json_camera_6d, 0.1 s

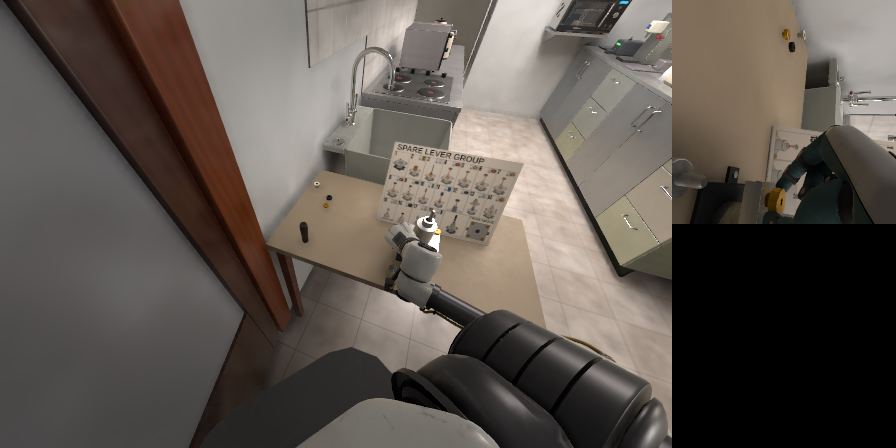R 218 65 726, 50 19 84, -60 -62 50, 8, tips 15 30 124, 15 64 126, 6 44 74, -10 40 66, -21 39 59. Base. Head -29 46. Camera 672, 2 -67 -74
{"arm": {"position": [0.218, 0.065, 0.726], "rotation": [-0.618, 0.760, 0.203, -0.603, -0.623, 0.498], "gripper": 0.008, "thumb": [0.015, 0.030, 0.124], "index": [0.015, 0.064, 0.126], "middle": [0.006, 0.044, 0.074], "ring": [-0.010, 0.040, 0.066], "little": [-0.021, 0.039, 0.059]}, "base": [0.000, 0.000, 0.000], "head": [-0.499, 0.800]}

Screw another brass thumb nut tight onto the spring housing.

{"arm": {"position": [0.217, 0.065, 0.726], "rotation": [-0.673, 0.693, 0.260, -0.486, -0.679, 0.550], "gripper": 0.000, "thumb": [0.021, 0.072, 0.102], "index": [0.024, 0.023, 0.102], "middle": [0.006, 0.044, 0.071], "ring": [-0.010, 0.040, 0.063], "little": [-0.020, 0.039, 0.056]}, "base": [0.000, 0.000, 0.000], "head": [-0.498, 0.800]}
